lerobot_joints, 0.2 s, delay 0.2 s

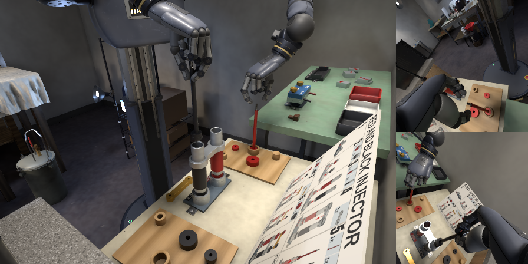R joints 103 39 -106 121 72 -47 40, 461 -35 357, 0 0 -100, 64 77 0, 2, tips 15 37 125, 24 53 126, 6 53 126, -10 41 61, -21 40 55. L joints 86 68 -114 112 119 -55 -84, 367 239 215, 0 0 -100, 34 94 0, 34, tips 15 -22 124, 23 -71 125, 6 -71 125, -10 -40 66, -22 -39 60. Torso joints 838. Base. Camera 883 -253 475, -78 41 -47, 49 87 -6
{"right_j1.pos": 103.3, "right_j2.pos": 39.5, "right_j3.pos": -106.3, "right_j4.pos": 120.8, "right_j5.pos": 71.5, "right_j6.pos": -47.4, "right_j7.pos": 40.4, "right_grip.pos": 2, "right_thumb_x.pos": 15.3, "right_thumb_y.pos": 36.6, "right_thumb_z.pos": 124.7, "right_index_x.pos": 24.1, "right_index_y.pos": 53.1, "right_index_z.pos": 125.9, "right_middle_x.pos": 6.2, "right_middle_y.pos": 53.4, "right_middle_z.pos": 125.5, "right_ring_x.pos": -9.5, "right_ring_y.pos": 40.9, "right_ring_z.pos": 60.9, "right_little_x.pos": -21.1, "right_little_y.pos": 40.0, "right_little_z.pos": 55.5, "left_j1.pos": 86.5, "left_j2.pos": 67.7, "left_j3.pos": -113.7, "left_j4.pos": 111.8, "left_j5.pos": 118.8, "left_j6.pos": -54.8, "left_j7.pos": -84.1, "left_grip.pos": 35, "left_thumb_x.pos": 15.2, "left_thumb_y.pos": -22.3, "left_thumb_z.pos": 124.1, "left_index_x.pos": 23.4, "left_index_y.pos": -71.3, "left_index_z.pos": 125.1, "left_middle_x.pos": 6.1, "left_middle_y.pos": -71.0, "left_middle_z.pos": 125.5, "left_ring_x.pos": -9.8, "left_ring_y.pos": -40.3, "left_ring_z.pos": 66.1, "left_little_x.pos": -21.6, "left_little_y.pos": -39.2, "left_little_z.pos": 59.9, "t1.pos": 838.2, "forward.pos": 0.0, "left.pos": 0.0, "turn_left.pos": 0.0}

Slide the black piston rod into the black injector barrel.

{"right_j1.pos": 102.6, "right_j2.pos": 39.4, "right_j3.pos": -106.6, "right_j4.pos": 120.5, "right_j5.pos": 70.7, "right_j6.pos": -47.0, "right_j7.pos": 40.4, "right_grip.pos": 1, "right_thumb_x.pos": 15.1, "right_thumb_y.pos": 42.0, "right_thumb_z.pos": 122.7, "right_index_x.pos": 23.3, "right_index_y.pos": 50.1, "right_index_z.pos": 124.9, "right_middle_x.pos": 6.0, "right_middle_y.pos": 50.7, "right_middle_z.pos": 124.4, "right_ring_x.pos": -9.6, "right_ring_y.pos": 41.0, "right_ring_z.pos": 60.6, "right_little_x.pos": -20.8, "right_little_y.pos": 40.0, "right_little_z.pos": 55.6, "left_j1.pos": 82.0, "left_j2.pos": 64.6, "left_j3.pos": -116.0, "left_j4.pos": 108.0, "left_j5.pos": 118.7, "left_j6.pos": -49.8, "left_j7.pos": -88.2, "left_grip.pos": 24, "left_thumb_x.pos": 15.3, "left_thumb_y.pos": -27.4, "left_thumb_z.pos": 124.1, "left_index_x.pos": 23.4, "left_index_y.pos": -65.0, "left_index_z.pos": 125.1, "left_middle_x.pos": 6.1, "left_middle_y.pos": -64.5, "left_middle_z.pos": 125.5, "left_ring_x.pos": -9.9, "left_ring_y.pos": -40.4, "left_ring_z.pos": 65.5, "left_little_x.pos": -21.4, "left_little_y.pos": -39.2, "left_little_z.pos": 59.9, "t1.pos": 837.7, "forward.pos": 0.0, "left.pos": 0.0, "turn_left.pos": 0.0}
